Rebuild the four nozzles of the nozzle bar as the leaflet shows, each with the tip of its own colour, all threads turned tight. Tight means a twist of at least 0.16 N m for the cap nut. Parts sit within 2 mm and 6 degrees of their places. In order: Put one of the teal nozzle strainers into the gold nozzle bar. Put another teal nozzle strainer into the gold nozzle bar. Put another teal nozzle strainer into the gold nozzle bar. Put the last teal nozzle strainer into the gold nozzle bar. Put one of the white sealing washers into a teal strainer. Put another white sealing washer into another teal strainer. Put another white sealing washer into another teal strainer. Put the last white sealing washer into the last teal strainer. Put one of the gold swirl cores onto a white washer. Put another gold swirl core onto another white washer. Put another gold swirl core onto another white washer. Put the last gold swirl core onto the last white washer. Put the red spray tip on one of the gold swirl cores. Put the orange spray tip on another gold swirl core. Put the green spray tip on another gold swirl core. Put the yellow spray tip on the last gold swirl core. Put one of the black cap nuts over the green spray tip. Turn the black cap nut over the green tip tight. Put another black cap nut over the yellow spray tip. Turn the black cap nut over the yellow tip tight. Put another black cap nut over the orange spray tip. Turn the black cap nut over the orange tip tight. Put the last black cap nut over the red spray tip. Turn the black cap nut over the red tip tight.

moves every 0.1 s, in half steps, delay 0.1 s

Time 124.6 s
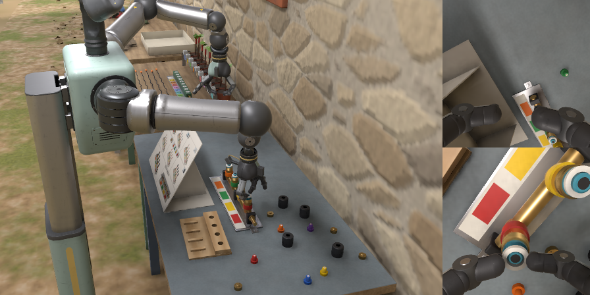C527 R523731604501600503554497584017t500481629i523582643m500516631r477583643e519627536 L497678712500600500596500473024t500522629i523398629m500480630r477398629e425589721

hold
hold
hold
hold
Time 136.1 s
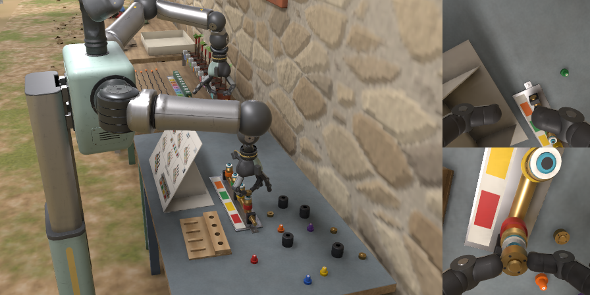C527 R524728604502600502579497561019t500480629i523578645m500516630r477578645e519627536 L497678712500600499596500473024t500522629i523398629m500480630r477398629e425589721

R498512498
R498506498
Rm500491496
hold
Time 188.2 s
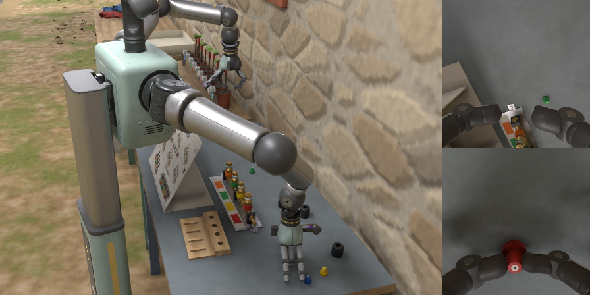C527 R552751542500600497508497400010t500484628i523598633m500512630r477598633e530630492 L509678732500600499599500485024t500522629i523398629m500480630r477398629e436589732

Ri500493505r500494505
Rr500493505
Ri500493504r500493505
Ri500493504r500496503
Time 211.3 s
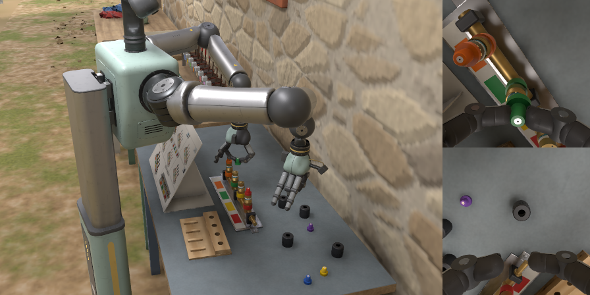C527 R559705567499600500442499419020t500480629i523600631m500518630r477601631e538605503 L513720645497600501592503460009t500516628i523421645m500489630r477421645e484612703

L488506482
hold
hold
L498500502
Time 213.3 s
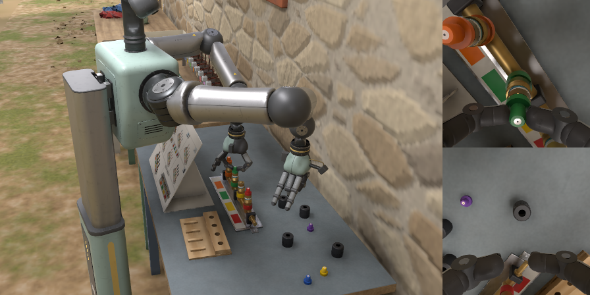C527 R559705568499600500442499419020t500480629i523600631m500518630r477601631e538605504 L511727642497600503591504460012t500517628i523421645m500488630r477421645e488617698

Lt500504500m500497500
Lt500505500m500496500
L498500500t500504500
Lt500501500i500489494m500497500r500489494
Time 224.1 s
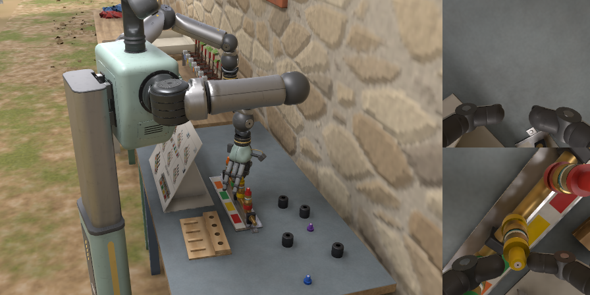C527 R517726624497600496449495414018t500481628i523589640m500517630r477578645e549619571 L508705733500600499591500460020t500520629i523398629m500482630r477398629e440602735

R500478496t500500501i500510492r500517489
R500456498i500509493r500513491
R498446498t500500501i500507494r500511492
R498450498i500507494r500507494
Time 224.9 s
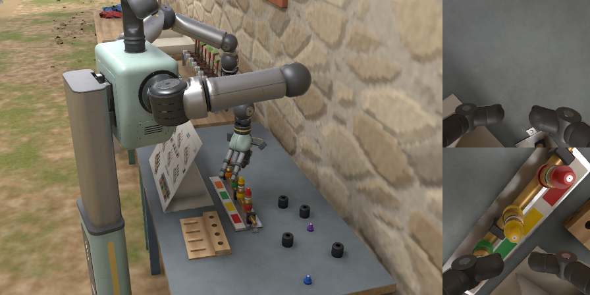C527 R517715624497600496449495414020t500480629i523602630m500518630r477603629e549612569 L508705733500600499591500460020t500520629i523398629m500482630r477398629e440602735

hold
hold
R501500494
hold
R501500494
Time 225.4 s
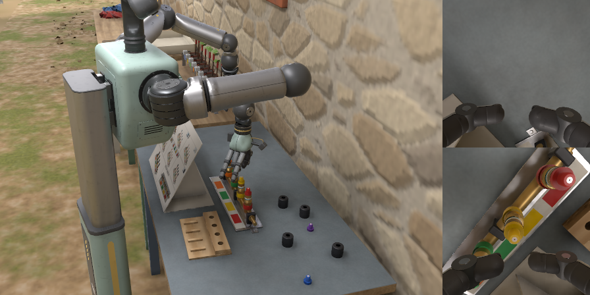C527 R517715624497600496449495414020t500480629i523602629m500518630r477603629e550612569 L508705733500600499591500460020t500520629i523398629m500482630r477398629e440602735

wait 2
Rm500501501
Rt500496505i500498502m500505505r500497502
Rt500482514i500490508m500520514r500489508
Rt500460518i500479514m500540517r500481513
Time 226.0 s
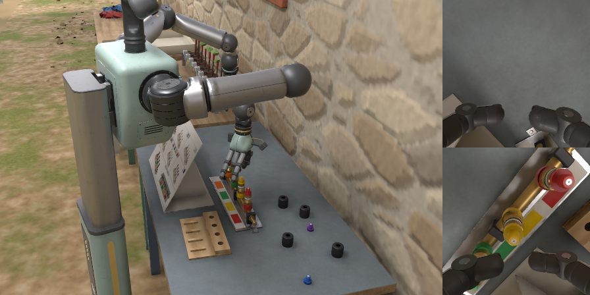C527 R517715624497600496449495414021t500480630i523602629m500519631r477602630e550612568 L508705733500600499591500460020t500520629i523398629m500482630r477398629e440602735

Rt500452512i500475515m500545512r500476514
Rt500461505i500480511m500538504r500480511
Rm500521499
Rt500487497m500510498
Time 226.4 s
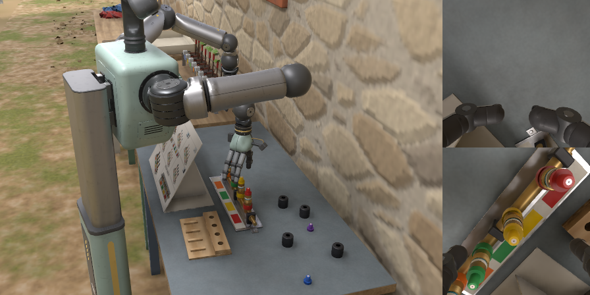C527 R517715624497600496449495414109t500437648i523579644m500564649r477579644e550612568 L508705733500600499591500460020t500520629i523398629m500482630r477398629e440602735

hold
Rt500498498i500498500m500501499r500498500
R504494497t500503499i500495500m500496500r500495500
R513488494t500507500i500492500m500492500r500492500
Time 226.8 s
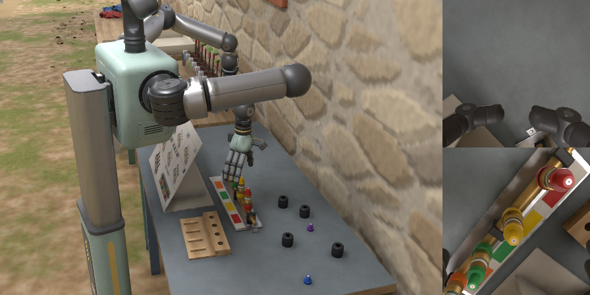C527 R517715624497600496449495414126t500426645i523574647m500573647r477574647e550612568 L508705733500600499591500460020t500520629i523398629m500482630r477398629e440602735

R532488488t500509500i500490500m500490500r500490500
R553494482t500511500i500489500m500490500r500490500
R571500477500498500500t500509500i500489500m500490500r500489500e505488462
R582504476502496500500t500507500i500489500m500489500r500489500e505494456
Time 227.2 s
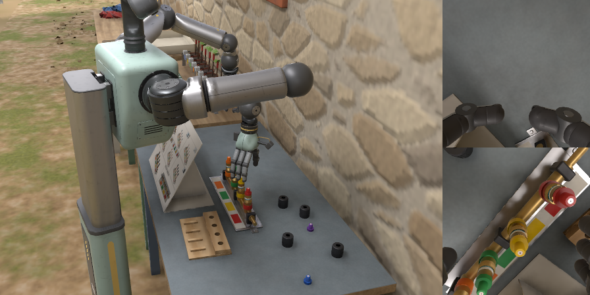C527 R525713622497600496449495414110t500435645i523563647m500563647r477563647e550610563 L508705733500600499591500460020t500520629i523398629m500482630r477398629e440602735

R588506475502496498500t500506500i500489500m500489500r500489500e505500456
R590510471502496498500t500506500i500488500m500489500r500489500e502502464
R590512473502496498500t500507500i500488500m500489500r500489500
R586514476502496498500t500507500i500488500m500489500r500489500
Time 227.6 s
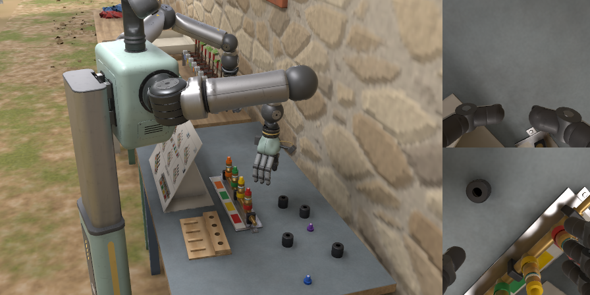C527 R544715616498600497452496412090t500443646i523550647m500550647r477550647e551609554 L508705733500600499591500460020t500520629i523398629m500482630r477398629e440602735

R580520476502496498500t500508500i500489500m500489500r500489500
R573524477502498498500t500509500i500490500m500489500r500489500
R565530480502498498500t500510500i500495500m500495500r500495500
R557536483502498498500t500510500i500496500m500495500r500495500
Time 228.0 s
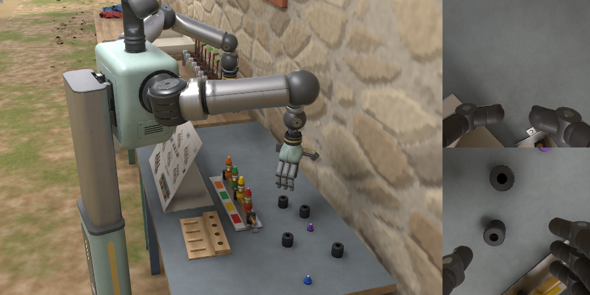C527 R562720611498600498454498411070t500450646i523537647m500538647r477538647e552611549 L508705733500600499591500460020t500520629i523398629m500482630r477398629e440602735

R542542485502498498500t500510500
R531544490502498498500t500510500
R521546493t500502499i500497499m500497499r500497499
R513544496500498498500t500501500i500499500m500499500r500500499
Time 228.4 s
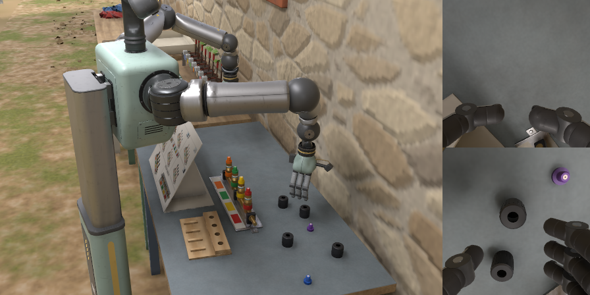C527 R572729608499600499456499410055t500461646i523534647m500534647r477533647e552617549 L508705733500600499591500460020t500520629i523398629m500482630r477398629e440602735

R504532497t500502499
R500520498r500501500
R498508498t500503500
hold
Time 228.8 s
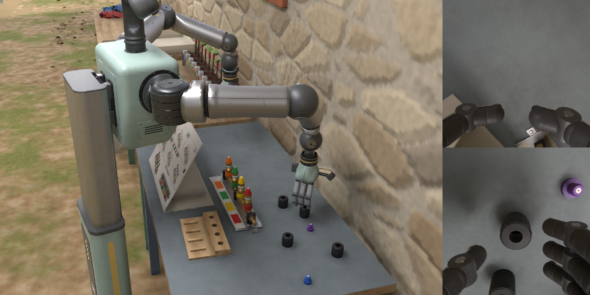C527 R575737608500600499457499410052t500463645i523533647m500533647r477533646e552622551 L508705733500600499591500460020t500520629i523398629m500482630r477398629e440602735

hold
Rt500501500
hold
hold
R498498500
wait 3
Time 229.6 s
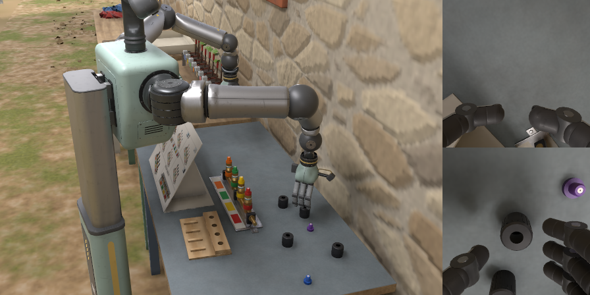C527 R574737608500600499457499410050t500465645i523533647m500533647r477533646e552622551 L508705733500600499591500460020t500520629i523398629m500482630r477398629e440602735

R500506498
R502514498502500500500
R502524498
R500530498
R500526498
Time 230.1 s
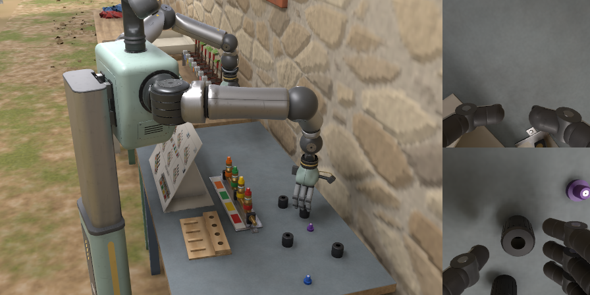C527 R575740608500600500457500410050t500465645i523533647m500533647r477533646e552624552 L508705733500600499591500460020t500520629i523398629m500482630r477398629e440602735

R498520498
R498512500
R498506498
R498502498
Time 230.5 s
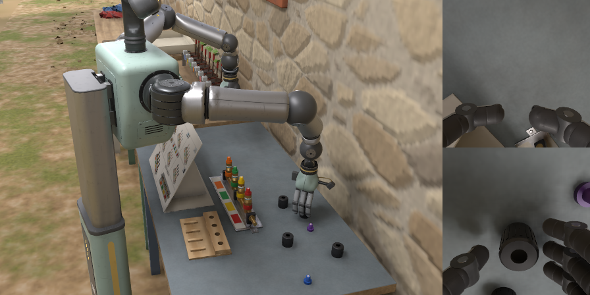C527 R575745608500600500457500410050t500465645i523533647m500533647r477533646e552627553 L508705733500600499591500460020t500520629i523398629m500482630r477398629e440602735

hold
Rt500502500i500498500m500498500r500499501
Rt500505500i500495500m500494500r500495501
Rt500509500i500491500m500491500r500492500
Rt500511500i500489500m500489500r500489500
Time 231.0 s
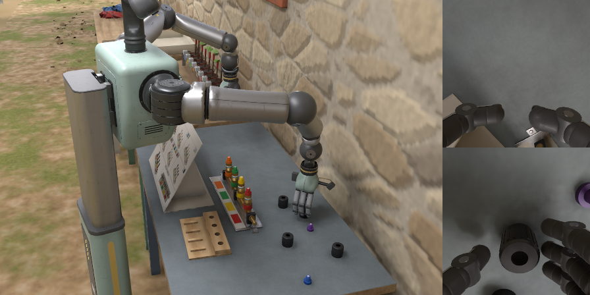C527 R575746608500600500457500410045t500467645i523530647m500530647r477531647e552627553 L508705733500600499591500460020t500520629i523398629m500482630r477398629e440602735

Rt500506500i500495500m500494500r500494500
Rt500506500i500495500m500495500r500494500
Rt500503499i500499499m500498499r500499499
Rt500508498i500497499m500495499r500497499
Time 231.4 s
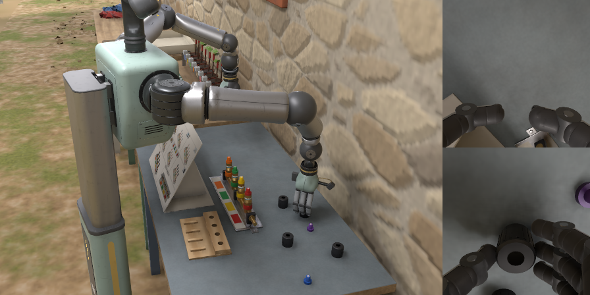C527 R575746608500600500457500410032t500474645i523522647m500524647r477522647e552627553 L508705733500600499591500460020t500520629i523398629m500482630r477398629e440602735

Rt500512496i500495498m500492497r500496498
Rm500491497
Rt500512496i500495499m500489497r500495499
Rt500509497m500487497
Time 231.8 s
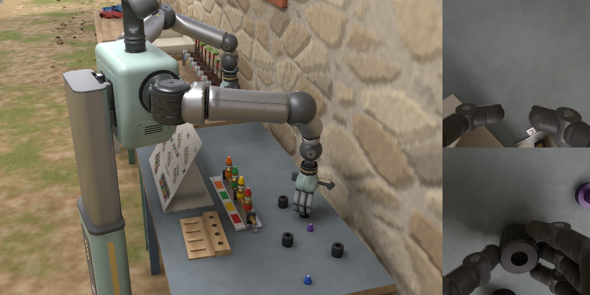C527 R575746608500600500457500410030t500478644i523518645m500526647r477519645e552627553 L508705733500600499591500460020t500520629i523398629m500482630r477398629e440602735

hold
R498496498t500507498m500487497r500499500
R496488498500498498500t500506498m500489497r500501500
R492476501500494498500t500505499i500501501m500490498
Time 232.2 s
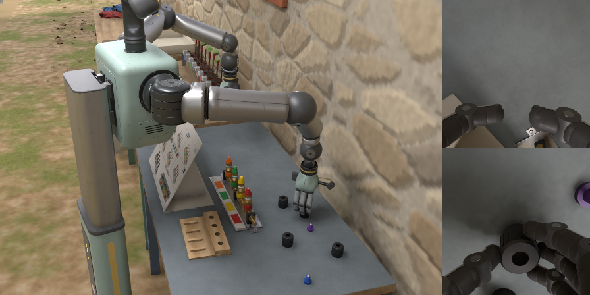C527 R575745608500600500457500410030t500478644i523515645m500526647r477516645e552627553 L508705733500600499591500460020t500520629i523398629m500482630r477398629e440602735

R477462509500484500500e500470504
R457450519500470500500t500504499e503462508
R436446528500456500500i500501500m500489497r500501501e501456512
R423448535500444500500t500504499m500491498
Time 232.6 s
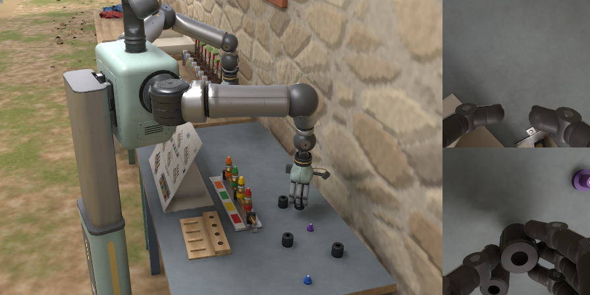C527 R569737611501600500472500404031t500477644i523517646m500525648r477517645e552621553 L508705733500600499591500460020t500520629i523398629m500482630r477398629e440602735

R417452538500436502500i500501500r500501501
R419456536500432502500t500504499r500501500
R421460535500432500500m500490497
R425462535500432500500t500504499i500501500
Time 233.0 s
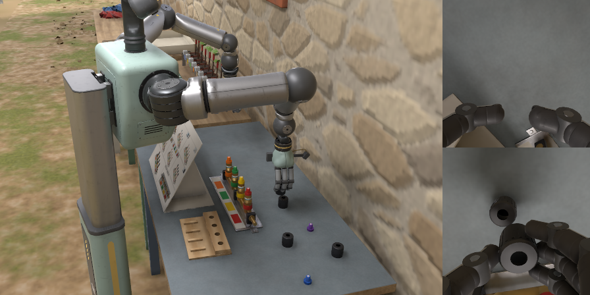C527 R551727620500600500521500402031t500477645i523517646m500525648r477518646e551612558 L508705733500600499591500460020t500520629i523398629m500482630r477398629e440602735

R425462535498432500500
R423462533498432500500
R421460535500432502500t500506499e479462554
R419460538500434502500i500499500m500490498r500499500
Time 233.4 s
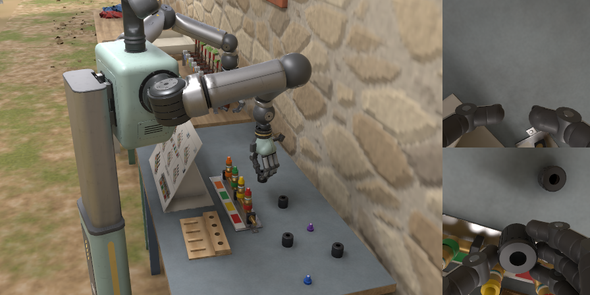C527 R535718628501600500567499426031t500476645i523518646m500524647r477519646e549605568 L508705733500600499591500460020t500520629i523398629m500482630r477398629e440602735

R417462538500438500500t500507498
R417466536500444500500
R430474530500458502500t500506498m500491498
R447486522500472502500t500505499
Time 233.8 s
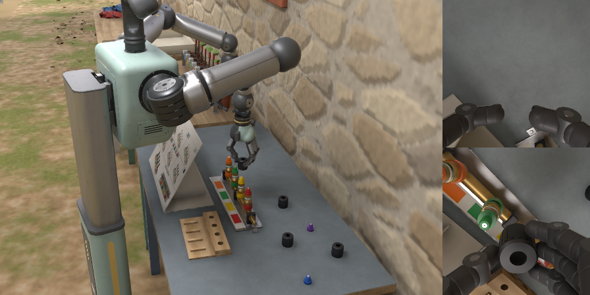C527 R517711637501600500593499463030t500477645i523517646m500525648r477518646e543597580 L508705733500600499591500460020t500520629i523398629m500482630r477398629e440602735

R466496514500484500500t500504499i500501500m500492498r500501500
R483502506500492500500
R494504501t500504499
Rt500503499
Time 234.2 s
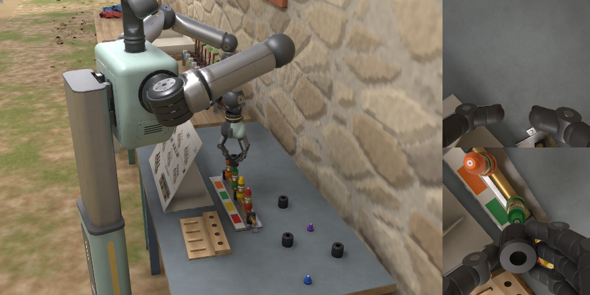C527 R510710640501600500596499473031t500476645i523518646m500525648r477519646e540596587 L508705733500600499591500460020t500520629i523398629m500482630r477398629e440602735

Rm500491498
Rt500504499
R500498498t500505498m500490497
R503504504500500498500t500506498i500499500
R504510513499500496500
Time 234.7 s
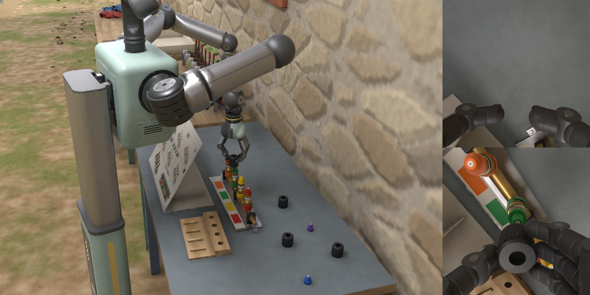C527 R511710641501600500596499473031t500476645i523518646m500524647r477519646e540596587 L508705733500600499591500460020t500520629i523398629m500482630r477398629e440602735

R504522513499500496500t500507498r500499500
R501534506500500496500i500499500
R500540500500500498500
R500538498
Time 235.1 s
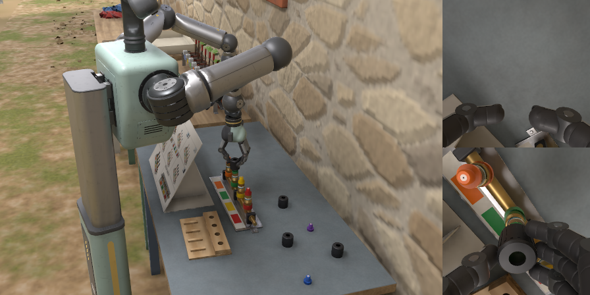C527 R512717643503600499596496473030t500476645i523517646m500524647r477518646e538599591 L508705734500600499591500460020t500520629i523398629m500482630r477398629e440602735

R500530496
R499520496
R498516498
R498514500
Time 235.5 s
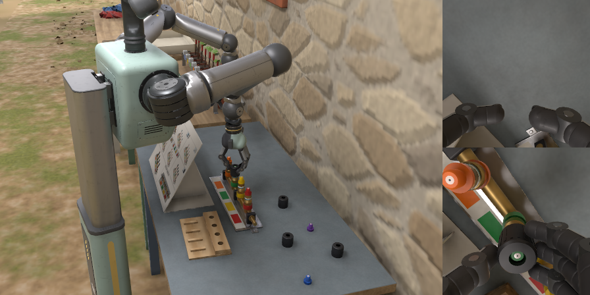C527 R512723643503600499596496473030t500476645i523517646m500524647r477518646e539604593 L508705733500600499591500460020t500520629i523398629m500482630r477398629e440602735

R498510498501500504500
R499506496503500506500t500506499i500501500
R499502496
R498500498
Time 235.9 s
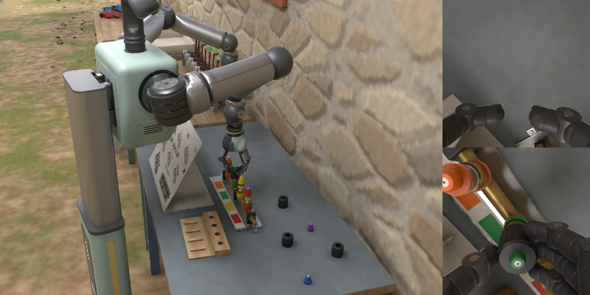C527 R512725643501600500596499473030t500476645i523517646m500524647r477518646e540607592 L508705733500600499591500460020t500520629i523398629m500482630r477398629e440602735

R498500498500500502500
Rm500492498
Rt500505499r500501500
R498500498500504500500
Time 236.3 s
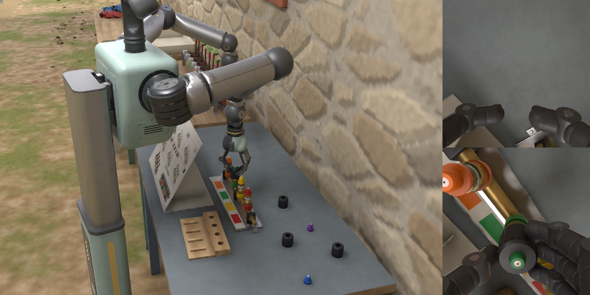C527 R512725643500600500596500473031t500476645i523518646m500524647r477518646e540607592 L508705733500600499591500460020t500520629i523398629m500482630r477398629e440602735

R498500498500524500500t500504499
R498500498500550498500
R498500498500576498500e507520495
R498500500502592500500
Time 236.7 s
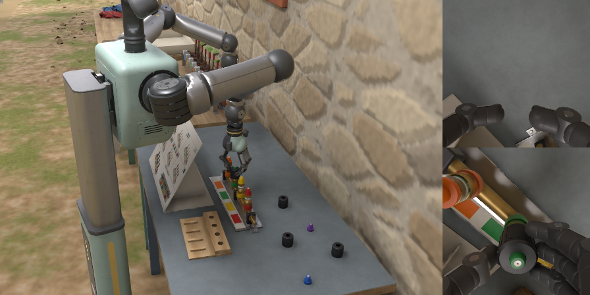C527 R512725643500600500586499449031t500476645i523518646m500525647r477519646e540608591 L508705733500600499591500460020t500520629i523398629m500482630r477398629e440602735

R498500500502600500500
R498500500500604498500
R498500500500604498500
R498500500502604498500e507528489
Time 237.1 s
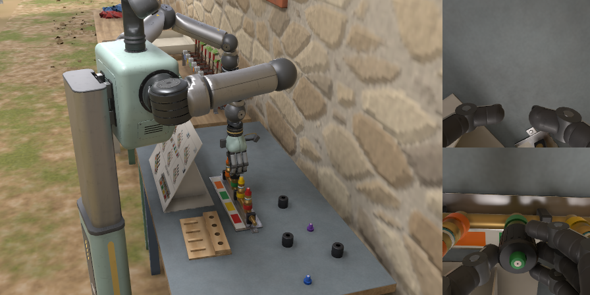C527 R512725643500600500528499404031t500476645i523518646m500525647r477519646e542614589 L508705733500600499591500460020t500520629i523398629m500482630r477398629e440602735

R498500500502604500500
R498500498502602500500
R500500498500602498500
R500498498500602498500m500490497e502522498
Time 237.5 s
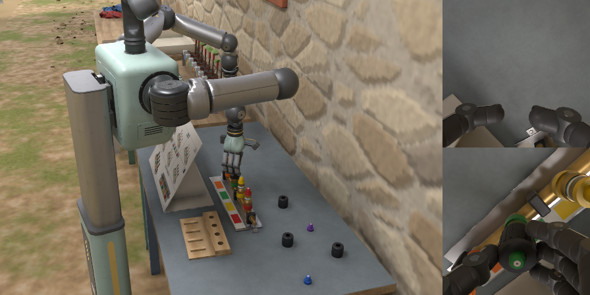C527 R512725643500600500452500412031t500476645i523518646m500525647r477519646e544621586 L508705733500600499591500460020t500520629i523398629m500482630r477398629e440602735

R498498498502602500500e500500500
R498500498502602500500
R500500498500602498500t500505499e500504498
R500500496500602498500t500506498e500496504 Le502508498
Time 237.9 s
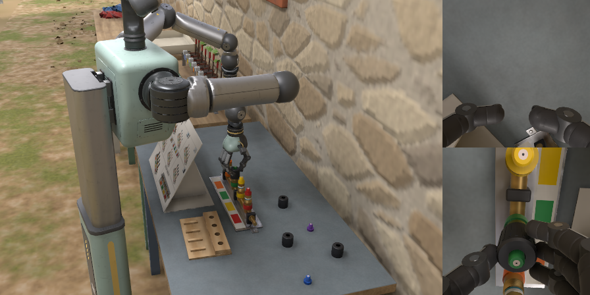C527 R512725643500600500404500471030t500476645i523518646m500524647r477519646e544623585 L508705733500600499591500460020t500520629i523398629m500482630r477398629e440601735

R500498496500602500500m500491498r500499500
R499498496500604500500t500507498i500499500e500498500
R499498496500604498500e500494502
R499498496500602498500t500508498e498500500
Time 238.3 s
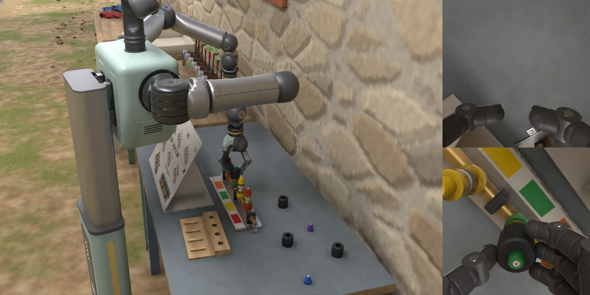C527 R512725643500600500411500546031t500475645i523517646m500524647r477518646e544623585 L508705733500600499591500460020t500520629i523398629m500482630r477398629e440601735

R497498496502602500500e502496500
R497500496502604500500t500507498
R497498496500602498500e500502498
R496498498500604500500t500506498i500501500m500492498e499498506
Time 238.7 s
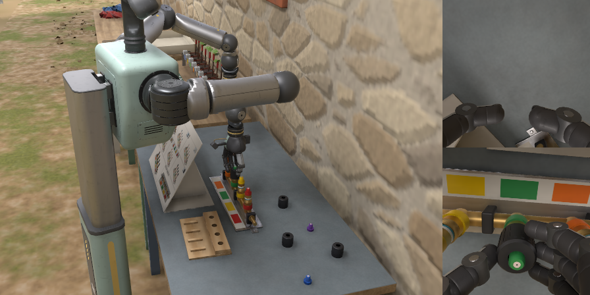C527 R512725643500600500469500595030t500476645i523517646m500524647r477518646e545623585 L508705733500600499591500460020t500520629i523398629m500482630r477398629e440602735

R494498497500602500500
R494498497500600498500t500504499m500494499
R496498498500582498500t500502500i500499500m500498500e500520496
R496498498502562500500t500499500i500499500m500501500
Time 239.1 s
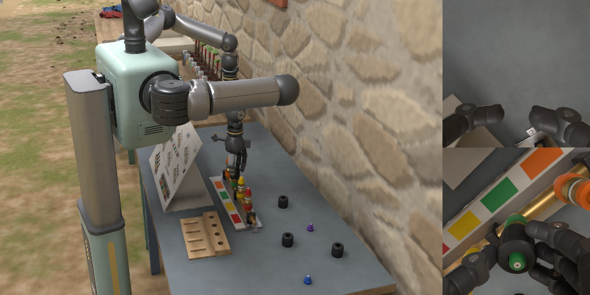C527 R512725643500600499542500591031t500476645i523517646m500524647r477518646e545625585 L508705733500600499591500460020t500520629i523398629m500482630r477398629e440602735

R496498498502536500500i500501500r500501500
R498498498500512500500t500499500r500502500
Rt500499500i500502500m500500499
Rt500497500i500504500m500502500r500504500
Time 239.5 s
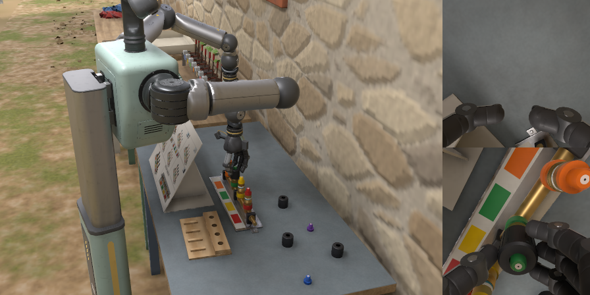C527 R512725643500600500561500579034t500474645i523518646m500526647r477519646e545627584 L508705733500600499591500460020t500520629i523398629m500482630r477398629e440601735

Rt500493499i500509500m500506499r500508500
Rt500494500i500509501r500508501
R500498496t500497500i500508501m500503500r500507501
Rm500499500
